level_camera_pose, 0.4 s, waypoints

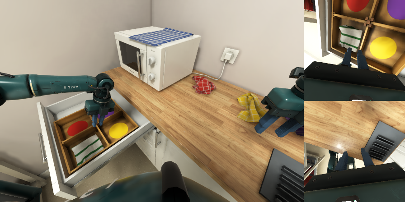R 326 267 176, 1 100 -1, 97 -1 -23, 40. L -256 434 324, -33 91 -27, 68 42 60, 18. Base. Head 8 42. Camera 587, 0 67 74, 100 0 0
R582567294501600499597499477040 L436609331467591473568542560018 B500500500 E500500

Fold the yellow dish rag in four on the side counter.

R583568297501600499593499464040 L436606331469591475570540558018 E501500
